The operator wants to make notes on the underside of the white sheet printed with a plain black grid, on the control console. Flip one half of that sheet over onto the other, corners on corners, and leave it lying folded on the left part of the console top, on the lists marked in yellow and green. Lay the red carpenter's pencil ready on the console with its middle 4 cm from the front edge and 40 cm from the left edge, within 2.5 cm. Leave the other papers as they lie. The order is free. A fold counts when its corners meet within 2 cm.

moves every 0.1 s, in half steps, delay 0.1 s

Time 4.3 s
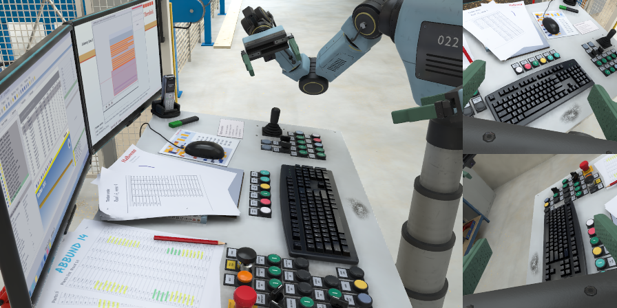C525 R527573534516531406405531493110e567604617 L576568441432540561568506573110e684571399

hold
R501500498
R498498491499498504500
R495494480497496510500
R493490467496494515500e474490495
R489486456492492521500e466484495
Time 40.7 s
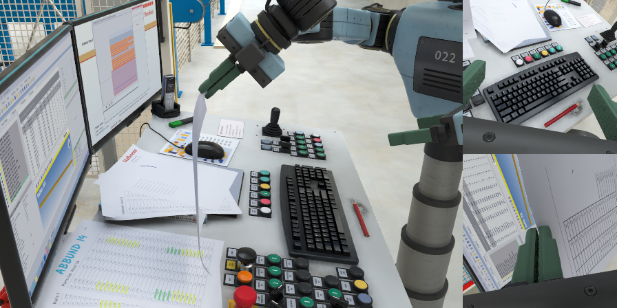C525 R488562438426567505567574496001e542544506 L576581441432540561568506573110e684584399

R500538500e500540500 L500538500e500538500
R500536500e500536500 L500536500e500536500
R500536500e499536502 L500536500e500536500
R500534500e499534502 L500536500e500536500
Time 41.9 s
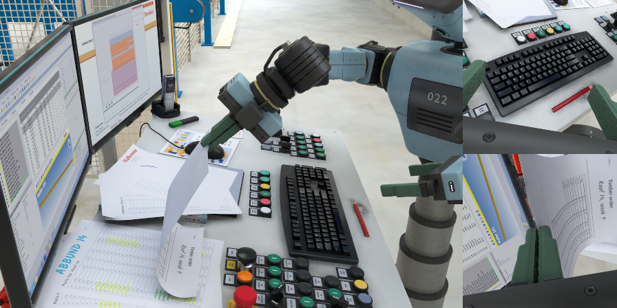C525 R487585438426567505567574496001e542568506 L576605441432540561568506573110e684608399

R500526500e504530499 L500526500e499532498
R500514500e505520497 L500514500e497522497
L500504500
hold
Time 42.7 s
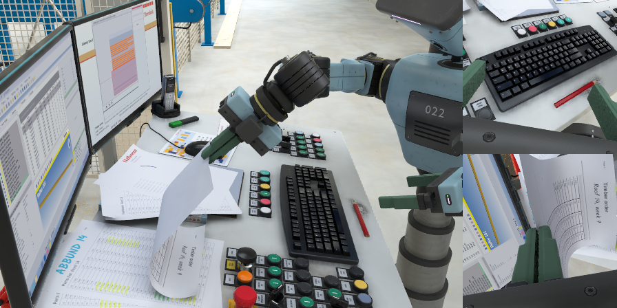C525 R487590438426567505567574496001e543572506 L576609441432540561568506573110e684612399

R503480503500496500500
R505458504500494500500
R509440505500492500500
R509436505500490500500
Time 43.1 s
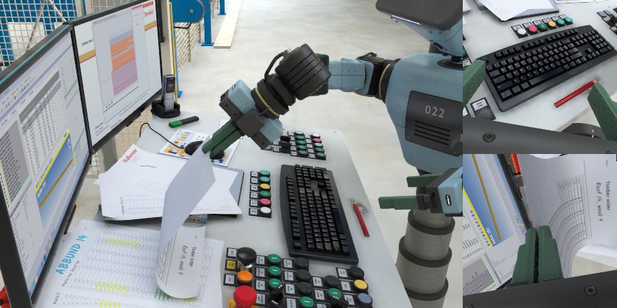C525 R488586438426567504567574498001e543570507 L576609441432540561568506573110e684612399

R507444504500492500500
R505456505500494500500
R505464504500494500500
R505470504500496500500
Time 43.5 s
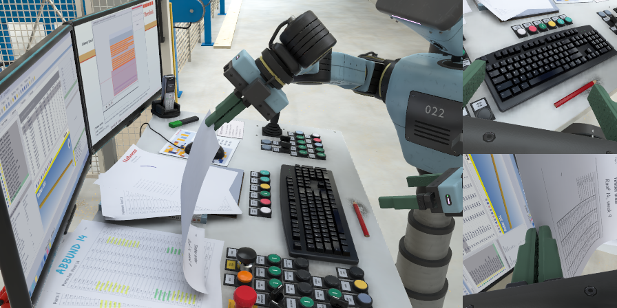C525 R490574439426567499567574502001e544564508 L576609441432540561568506573110e684612399

R503478503500496500500
R501488502
R499506502
R498524499
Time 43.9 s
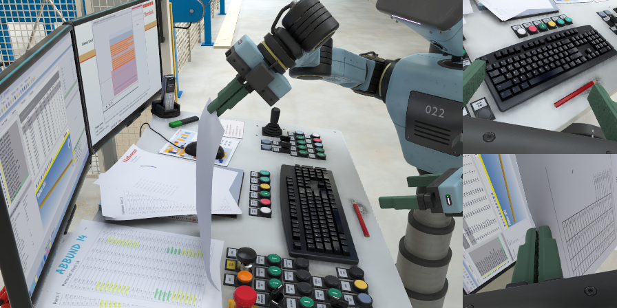C525 R491569440426567497567574504001e544561509 L576609441432540561568506573110e684612399

R496534499
R496534499
R498542499
R500548500499500502500
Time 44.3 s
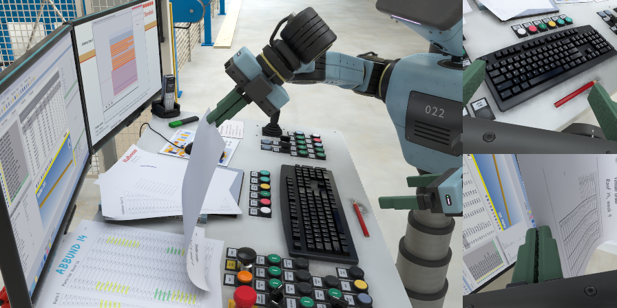C525 R490576440426567497567574504001e540567511 L576609441432540561568506573110e684612399

R500552500
R498550501501500502500e482524512
R498546499
R500540500
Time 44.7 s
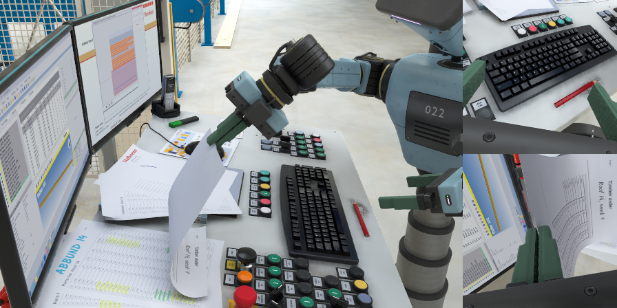C525 R490586440425566497566575505001e536572513 L576609441432540561568506573110e684613399

R501524498
hold
R500500500
hold
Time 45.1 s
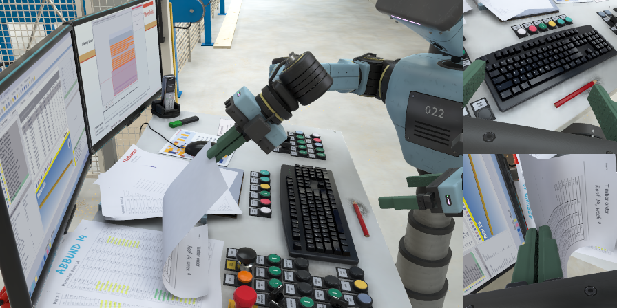C525 R490591440425566497566575505001e535574513 L576609441432540561568506573110e683612399

hold
hold
hold
R498518499
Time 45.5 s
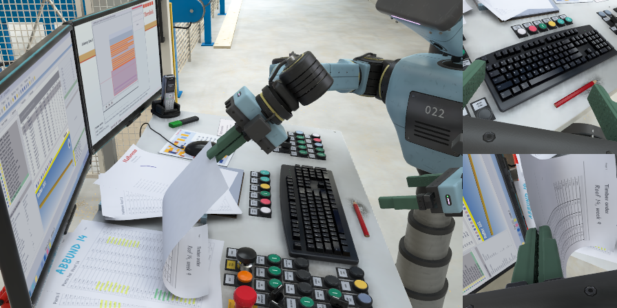C525 R490591440425566497566575505001e535574513 L576609441432540561568506573110e683612399

R495538496499502502500
R491554493
R491558493499504504500
R491562493
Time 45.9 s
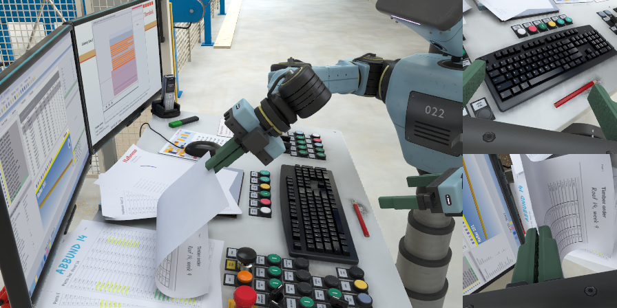C525 R489599439424565498565576504001e534580513 L576609441432540561568506573110e684613399

R491564493498504501500
R491564493
R493562494500502500500
R497558495501502498500
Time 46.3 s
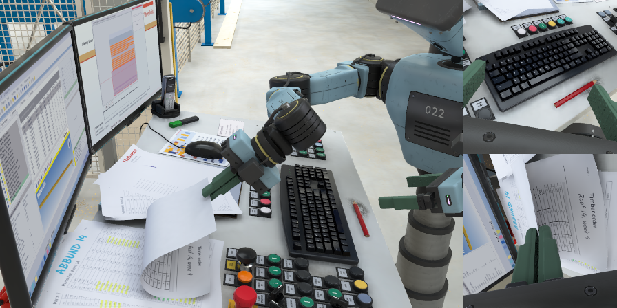C525 R487613438423564499564577501001e534588512 L576609441432540561568506573110e684613399

R501554496500502492500
R502548499499502487500
R504546499498500485500
R506542500498500483500e500508500
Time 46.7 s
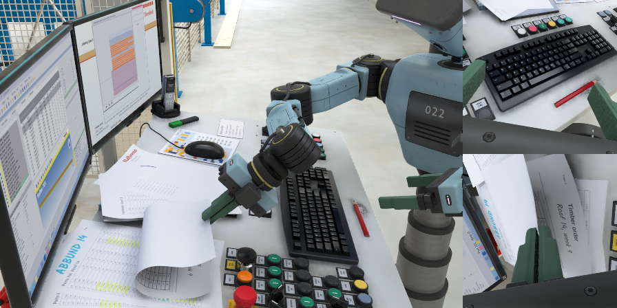C525 R487624437428569500569572500001e535592511 L576609441432540561568506573110e684612399

R508542502501500482500
R508536500500500484500
R506530500500500485500
R502516501
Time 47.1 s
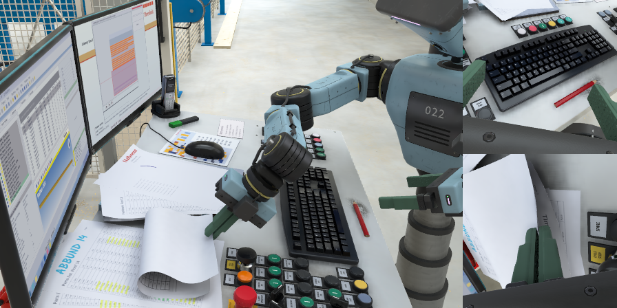C525 R488632437436577500577564501001e536594511 L576609441432540561568506573110e683613399

hold
hold
hold
R500500500500500500512
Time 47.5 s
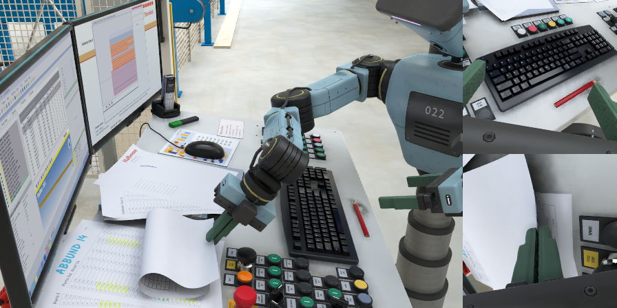C525 R489634437438579500579562501001e536595511 L576609441432540561568506573110e683613399

hold
hold
hold
R500502500497500495500
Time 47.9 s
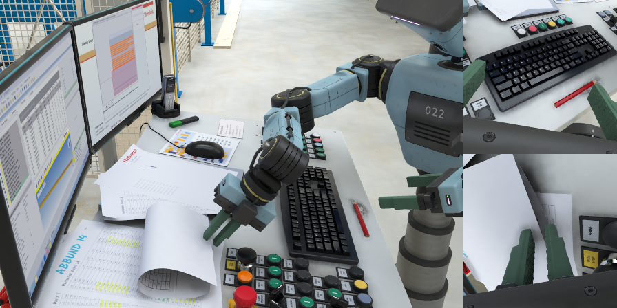C525 R489634437438579500579562501013e536595511 L576609441432540561568506573110e683613399

R502504499492498483500
R502508501483494470506
R502512501478494461500
R504512501474490453509
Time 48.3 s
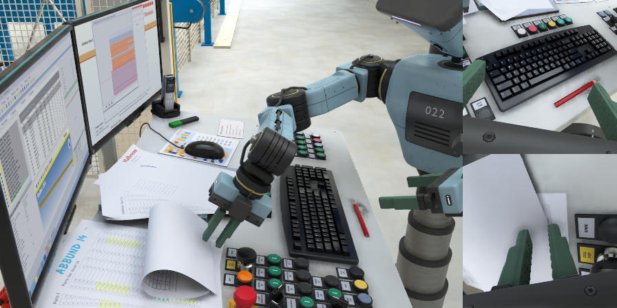C525 R489636437455589490589545497019e532596515 L576609441432540561568506573110e683613399

R508508500472486453500
R510504501469484454509
R510502501470484458500
R508500502475486464504
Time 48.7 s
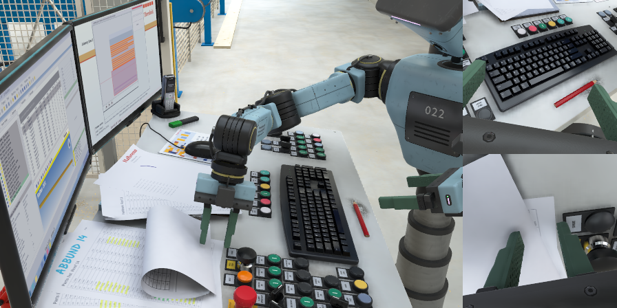C525 R491637437485594469599516500037e528598521 L576609441432540561568506573110e683613399

R506500502480488474500
R506490500487494486500
R502474501494500498500
R502462501498504506500
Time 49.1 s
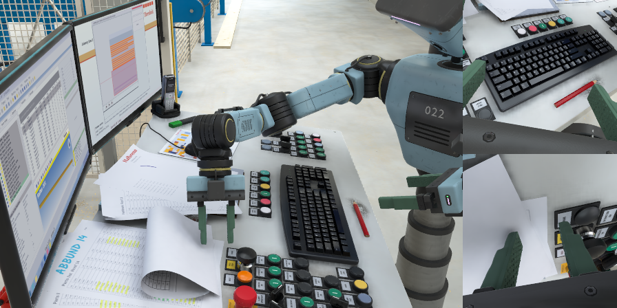C525 R492634438501590457600501506041e526601526 L576609441432540561568506573110e683613399

R502458499500504508500
R501468498500502506500
R500486500501502504500
hold
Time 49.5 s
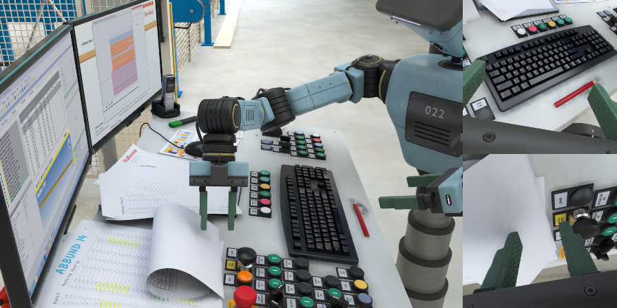C525 R492628437496590457600506503041e525599526 L576609441432540561568506573110e683613399

R500502500500500500500
hold
R500500500
hold
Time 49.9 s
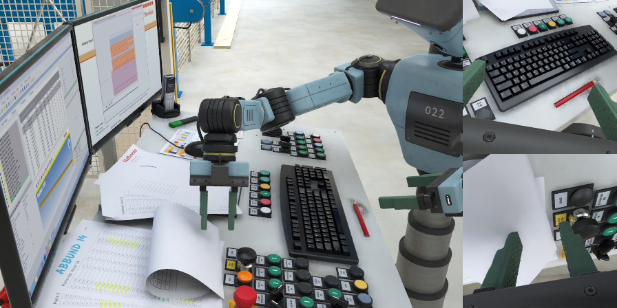C525 R492628437496590457600506503041e525599526 L576609441432540561568506573110e683613399

R498498499503498503500
R496492499509494513500
R496486499516490525504
R496478499525486538500e510464480
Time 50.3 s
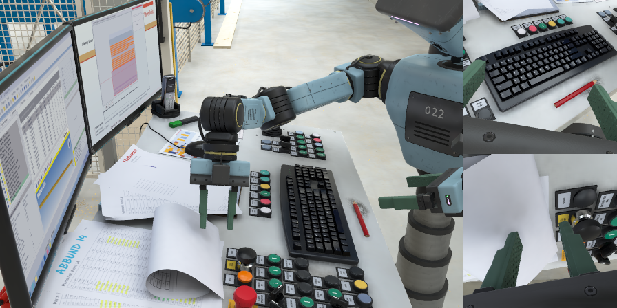C525 R492626437490592462599515508041e526596524 L576609441432540561568506573110e683613399

R492472498531482546507e516458471
R490468497534478549500e519460468
R490468497534478549500e521464470
R488468497534476549500
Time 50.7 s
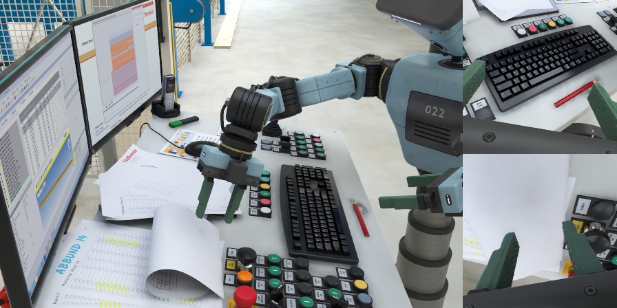C525 R490621437465591478588540527048e529589520 L576609441432540561568506573110e683612399

R485472496535472547506
R481480495536466541500
R479486494538460535503
R474492495539458532500
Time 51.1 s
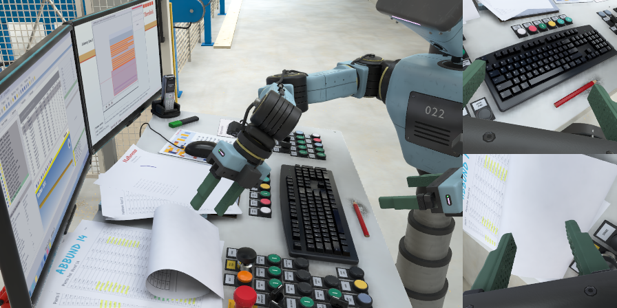C525 R486615436440579490562554557057e533584514 L576609441432540561568506573110e683613399

R474494495540458530504
R475494493540456528500
R475492491540456528503
R475494491538456529500
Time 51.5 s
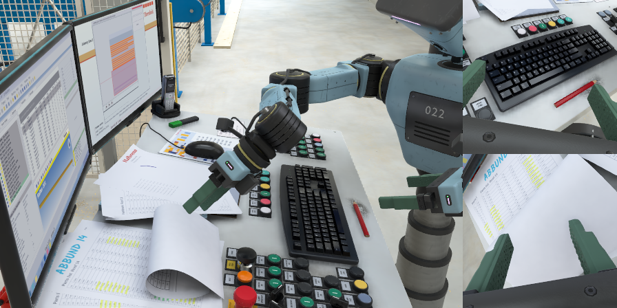C525 R480614434426566490523539589064e533583514 L576609441432540561568506573110e683613399

R475494491538456529504
R475494491540456528500
R475494491538458527503e488490520
R478496490536458527500
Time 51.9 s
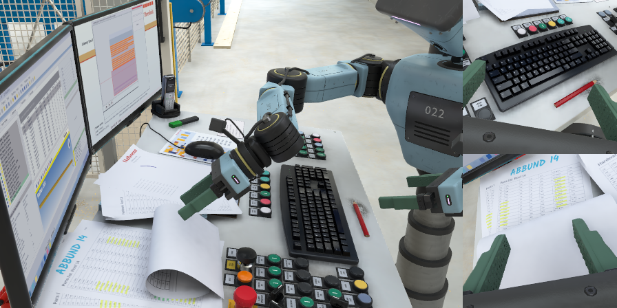C525 R475613432418554481486513598071e531582517 L576609441432540561568506573110e683613399

R477506494529466523500
R474526497517480513500
R476542497507492506500
R478548498
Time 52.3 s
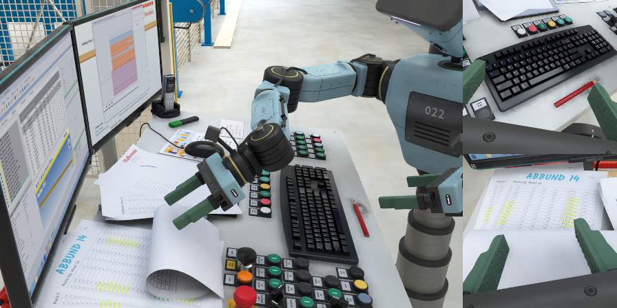C525 R470617431416548475469495595071e529585519 L576609441432540561568506573110e683613399

R482546499500500500500
R481542501
R480534499
R472524496
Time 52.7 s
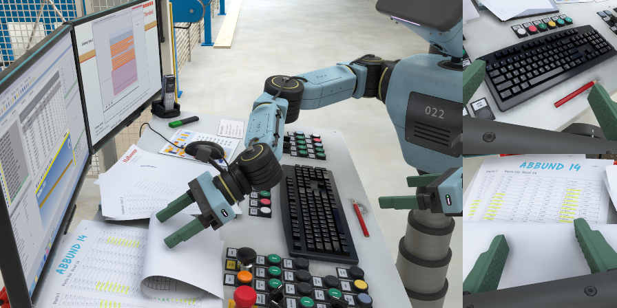C525 R466626431416548475469495595071e530590517 L576609441432540561568506573110e683613399

R464514494
R460510493
R462510494
R474516495
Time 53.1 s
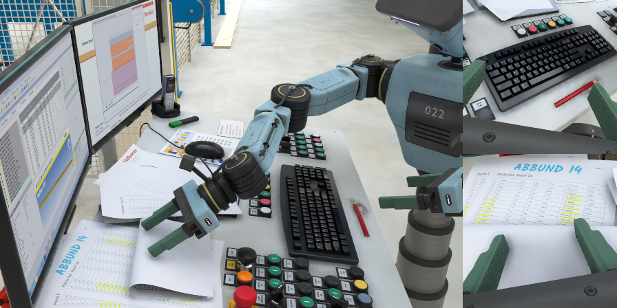C525 R458629430416548475469495595071e535593511 L576609441432540561568506573110e683613399

R486518498
R494512500
R498504501
hold
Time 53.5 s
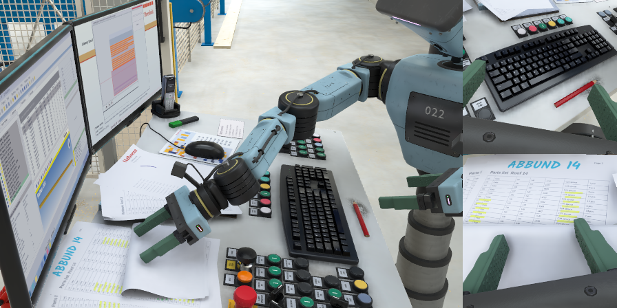C525 R456631430416548475469495595071e538596508 L576609441432540561568506573110e683613399

hold
R500500500
R500504500
R498510499
R498512499
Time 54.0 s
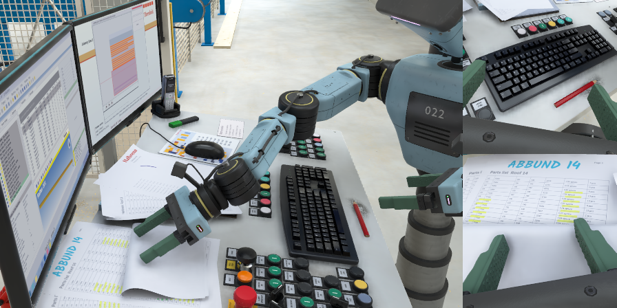C525 R456632430416548475469495595071e538596508 L576609441432540561568506573110e683613399

R498512499
R498512501
R499512502
R500500500
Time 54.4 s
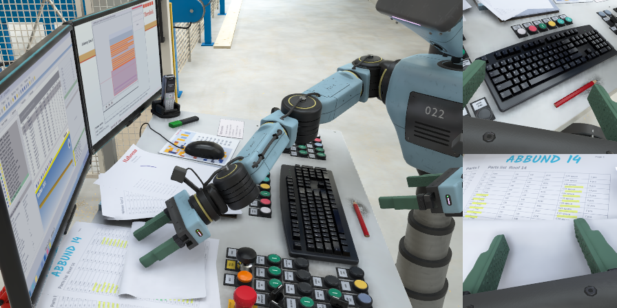C525 R455634430416547475469495595071e540597507 L576609441432540561568506573110e683613399

hold
hold
hold
hold
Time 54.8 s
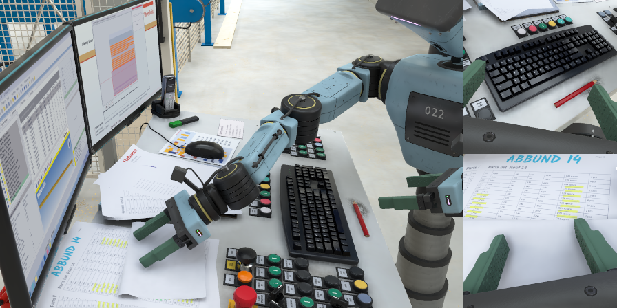C525 R455634430416548475469495595071e540597507 L576609441432540561568506573110e683613399

hold
R499504502
R499506502
hold
hold
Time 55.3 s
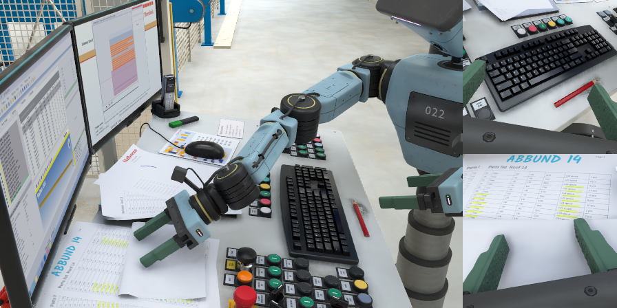C525 R455634430416547475469495595071e539597507 L576609441432540561568506573110e683613399

hold
R504488501
R508468500501502498503
R514452508501500498500
R526450518501496498507
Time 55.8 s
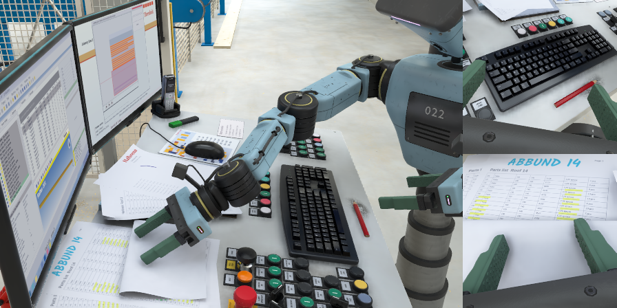C525 R456631430416548475469495595074e538595509 L576609441432540561568506573110e683613399

R534452536501494496500
R542454551504492493507
R549454561504490493500
R553454564504490493508e459456588
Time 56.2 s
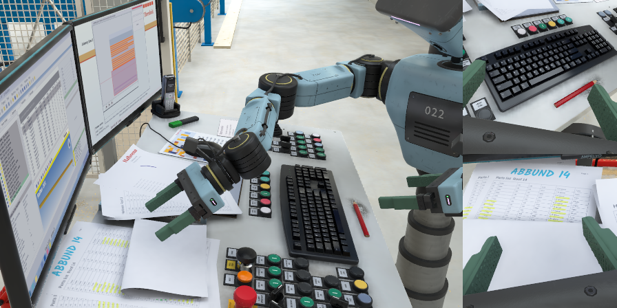C525 R463621437418551473465495594088e526587524 L576609441432540561568506573110e683613399

R555454565505490491500
R555452565505490491507
R555454565507490491500
R553454564506490493506
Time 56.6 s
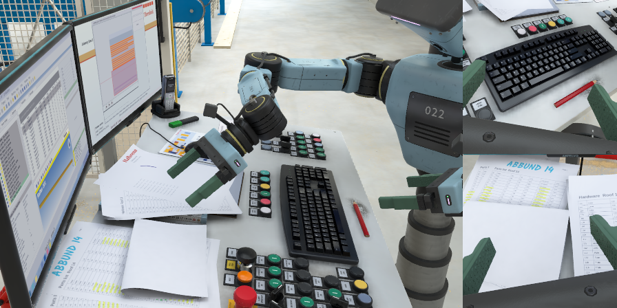C525 R476609452424556467457494590103e517577547 L576609441432540561568506573110e683613399

R550456559504492493500
R545462554504492493500
R532472540504494495500
R522482527503496497500
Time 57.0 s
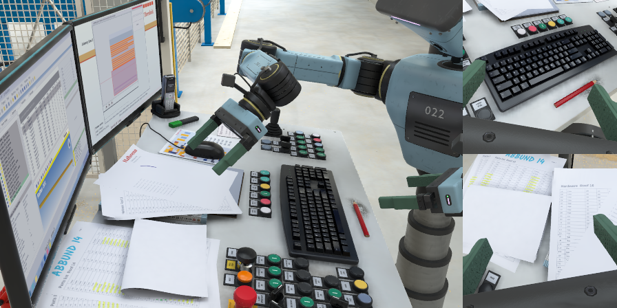C525 R486600465429561465451493587109e516573559 L576609441432540561568506573110e683613399

R511490513
hold
R500500500
hold
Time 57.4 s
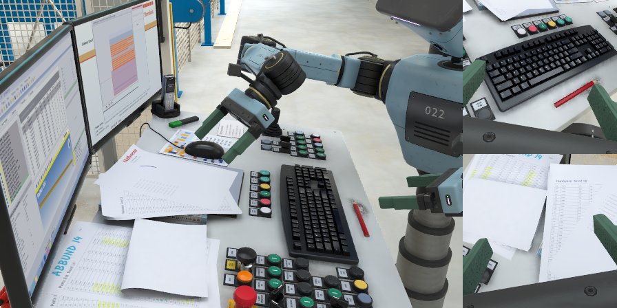C525 R488598467430562464450493586109e516572560 L576609441432540561568506573110e683613399

hold
hold
hold
hold
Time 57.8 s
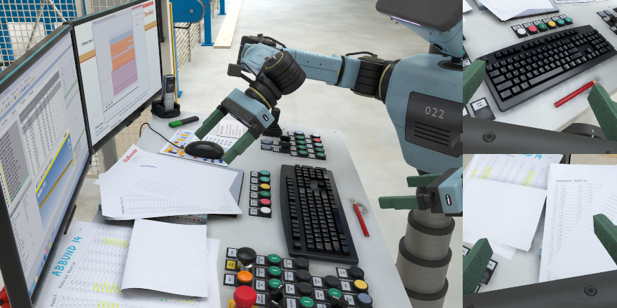C525 R488599467430562465450493586109e516572560 L576609441432540561568506573110e683613399

hold
hold
hold
hold
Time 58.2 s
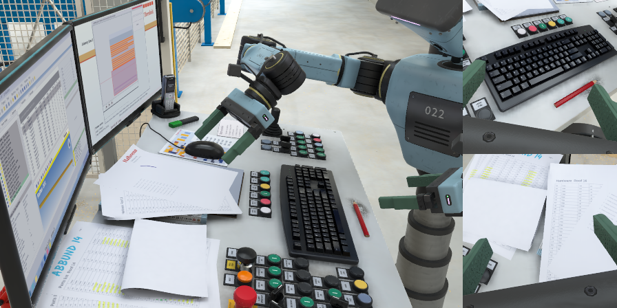C525 R488599467430562465450493586109e516572560 L576609441432540561568506573110e683613399

done
